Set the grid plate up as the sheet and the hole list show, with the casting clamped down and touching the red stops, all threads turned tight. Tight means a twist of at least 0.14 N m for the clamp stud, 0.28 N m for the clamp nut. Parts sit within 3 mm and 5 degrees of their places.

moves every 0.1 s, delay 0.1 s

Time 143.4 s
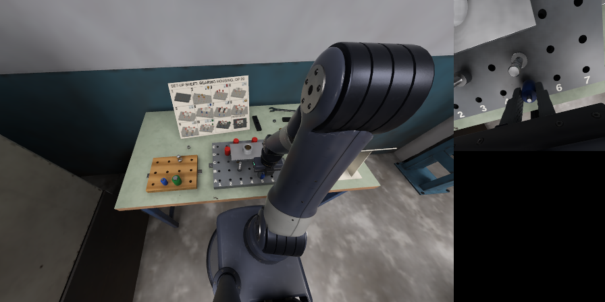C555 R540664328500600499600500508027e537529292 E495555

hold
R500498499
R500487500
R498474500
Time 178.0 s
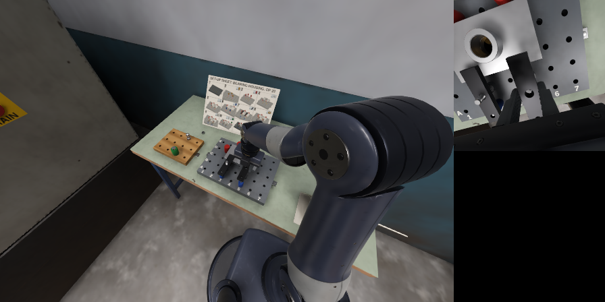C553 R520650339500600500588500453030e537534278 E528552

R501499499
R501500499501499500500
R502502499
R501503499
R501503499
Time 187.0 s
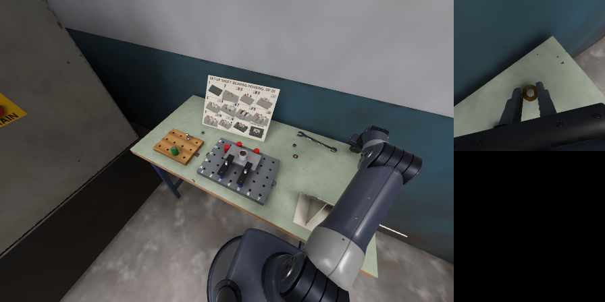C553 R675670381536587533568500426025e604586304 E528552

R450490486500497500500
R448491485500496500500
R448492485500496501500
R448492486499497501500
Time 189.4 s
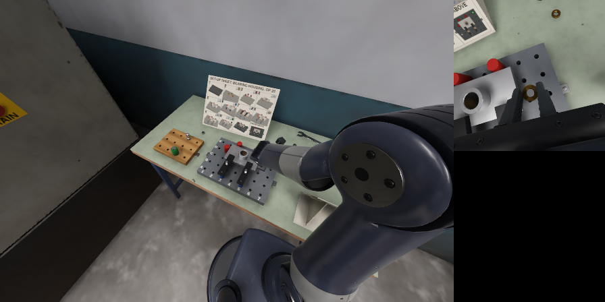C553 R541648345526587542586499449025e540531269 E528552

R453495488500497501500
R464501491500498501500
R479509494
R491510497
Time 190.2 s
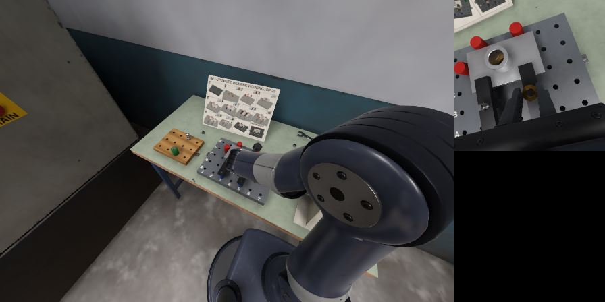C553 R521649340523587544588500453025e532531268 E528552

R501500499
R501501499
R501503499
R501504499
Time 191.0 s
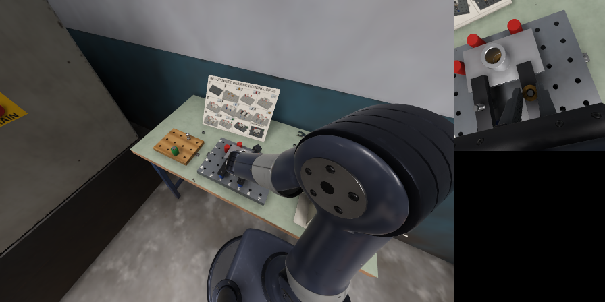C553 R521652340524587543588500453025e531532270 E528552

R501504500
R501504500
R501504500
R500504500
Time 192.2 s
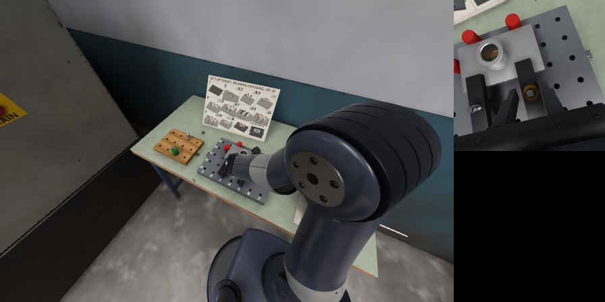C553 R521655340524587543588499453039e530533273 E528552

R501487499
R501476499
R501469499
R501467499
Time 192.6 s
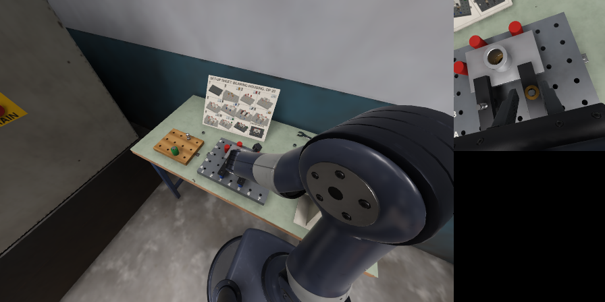C553 R521648340524587543588500453039e532531268 E528552

R501473499
R501482500
R501490500
hold
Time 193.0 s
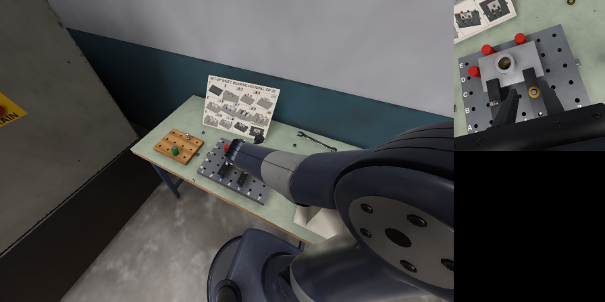C553 R521638340523587543588500453039e536528260 E528552

hold
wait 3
R502500500
hold
R502500499
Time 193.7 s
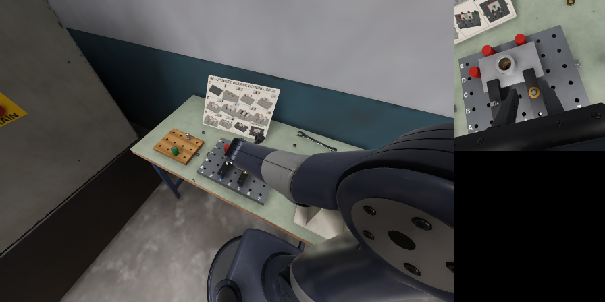C553 R522638340524587543588500453039e537528260 E528552

hold
hold
B500501500
B500508500
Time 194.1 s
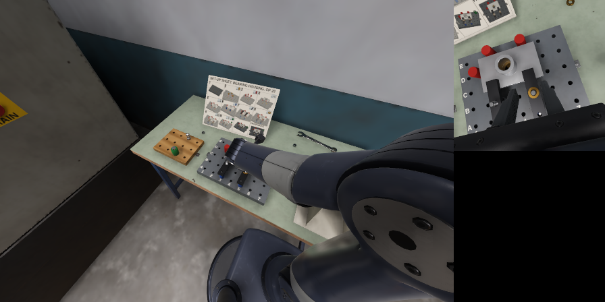C553 R522638340524587543588500453039e537528260 E528552

B500521500
B500535500
B500546500
B500555500
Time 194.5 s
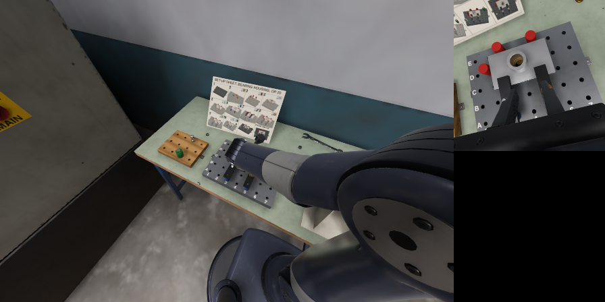C553 R521638340523587543588500453039e538528259 E528552

B500559500
B500558500
B500555501
B500546501
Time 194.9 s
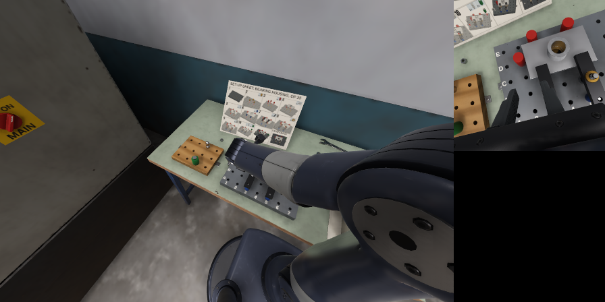C553 R522638340524587543588499453039e540528258 E528552

B500535500
B500522500
hold
hold
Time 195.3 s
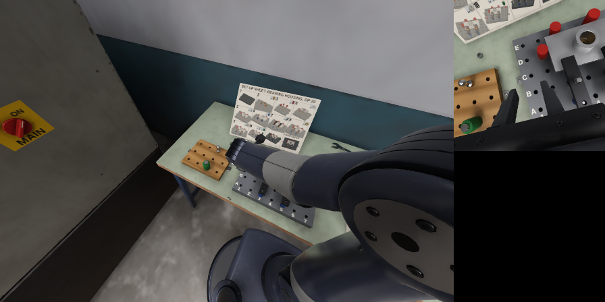C553 R522638339524587543588499453039e538528259 E528552

hold
hold
hold
hold
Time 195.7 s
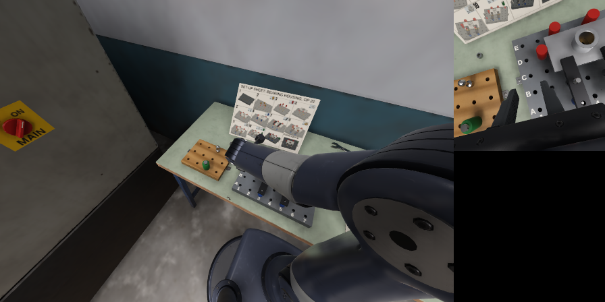C553 R522638340524587543588500453039e537528259 E528552

hold
E497500
E479502
E449505
E420508
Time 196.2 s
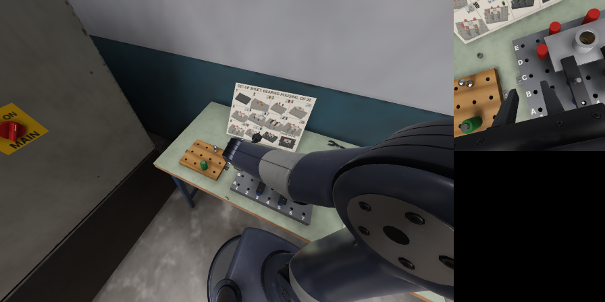C553 R517638341522587544590500457039e535528261 E525553

E405510
E411510
E436507
hold
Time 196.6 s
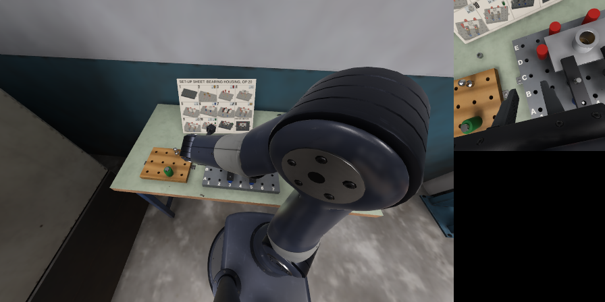C555 R475637340504587549600500493039e522527273 E503555

hold
hold
hold
hold
hold
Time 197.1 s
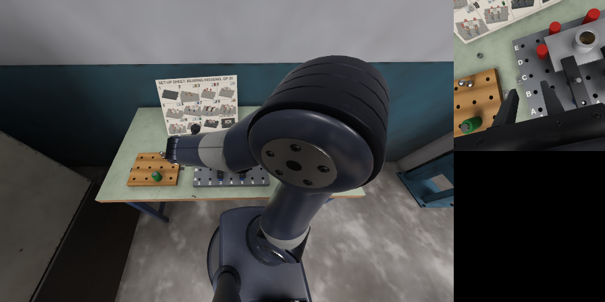C556 R467637338500587549600500501039e519527275 E499555

R508495504499500500505
R516492510498501500500
R528498519496502500500
R538508526494502500500
R544513530494502500500
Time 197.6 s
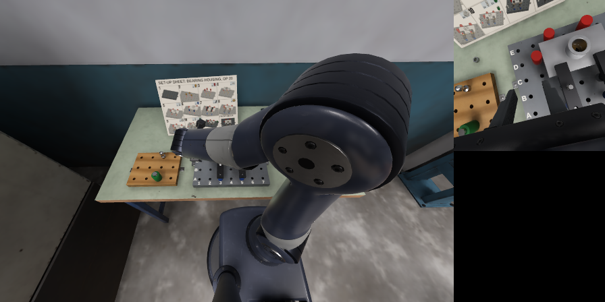C556 R473635343500589546600499500044e522527276 E499555

R545514530494502500500
R545514530494502500500
R544514530494502500500
R544514530494502500500
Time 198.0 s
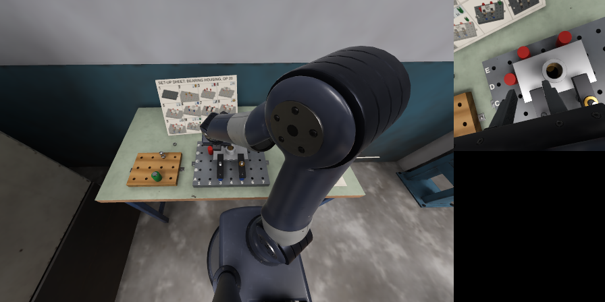C556 R492641356501593537600500497044e524528283 E499555

R545514531494503500500
R545514530494503500500
R543514529494502500500
R543514529494502500500
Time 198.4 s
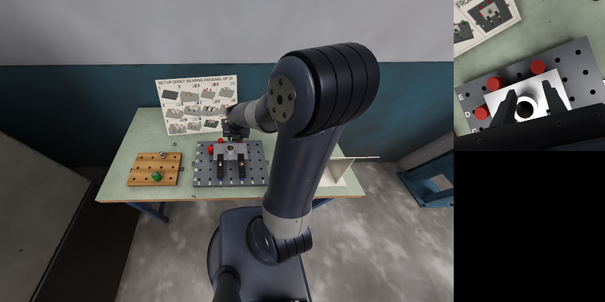C556 R511648369502596528600500493044e527531295 E499555

R544514529494502500500
R543514529494502500500
R544514530494502500500
R544514530494502500500
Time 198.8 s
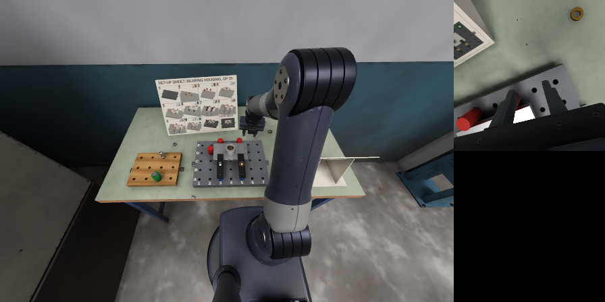C556 R530654382501598518600500490044e533538310 E499555

R543513528494502500500
R543513528494502500500
R542514528494503500500
R539517527494503501500
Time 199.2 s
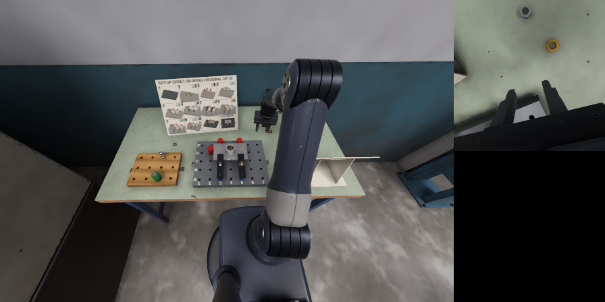C556 R549661395501600508599500487044e542549324 E499555

R534519523495502501500
R523520515497501500500
R511517507498500500500
R504510502
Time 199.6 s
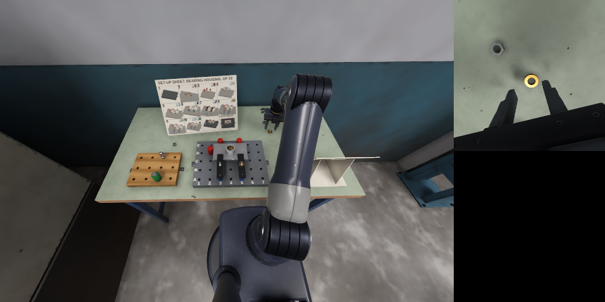C556 R563669405500600500599500484044e550562336 E499555

hold
hold
hold
R500499499
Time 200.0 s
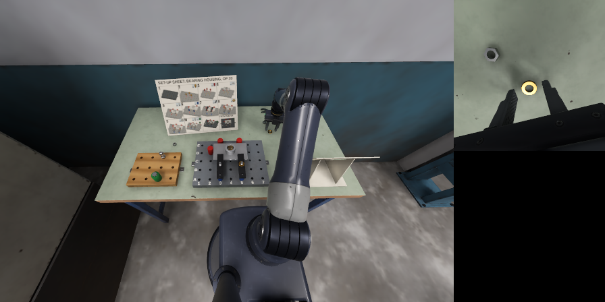C556 R565672406500600499599500484044e551565337 E499555

hold
R500499498
R500498498
hold
R500499499
hold
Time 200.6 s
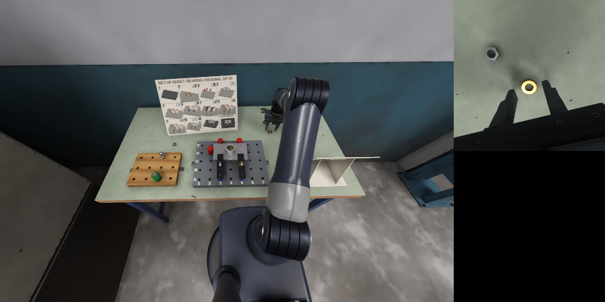C556 R565672405500600499599500484044e551565337 E499555

hold
R500504499
R499508499501501500500
R499508499
R500506499
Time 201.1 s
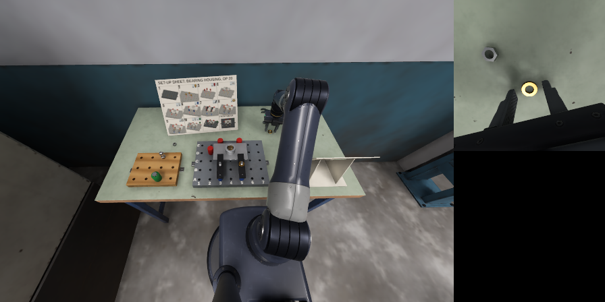C556 R564674405500600500599500484044e551565338 E499555

hold
hold
R500499499
hold
R500500499500500500460
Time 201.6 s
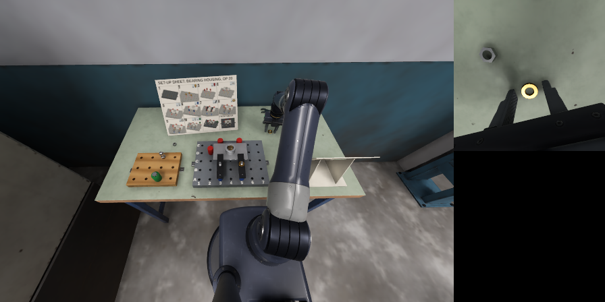C556 R564676405500600500599500483044e551566338 E499555

R500499499500500500460
R500499499500500500460
hold
hold
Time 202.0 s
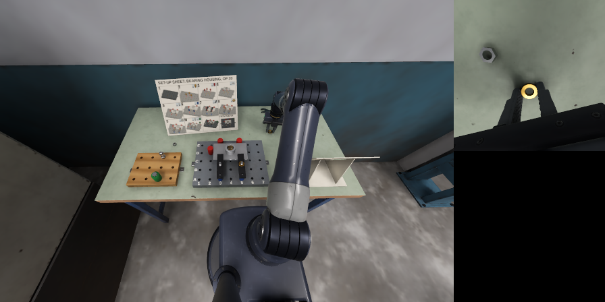C556 R564676405500600500599500483026e551566338 E499555

hold
R500497499
R499486497
R495474494500499500500
R485467485500498500500
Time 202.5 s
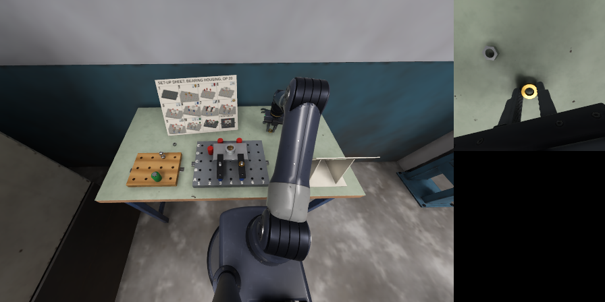C556 R564672405500600500599500484026e551565337 E499555

R475467476500498500500
R469473470500498500500
R465480466499497500500
R463485464499497500500
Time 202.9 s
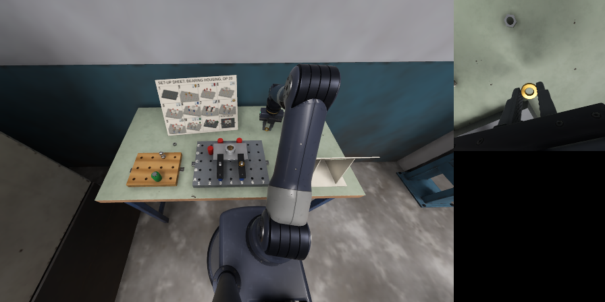C556 R553659394500600500599500487026e545552328 E499555

R463488465500498500500
R463490465500498500500
R462490464500497500500
R463490464499497501500
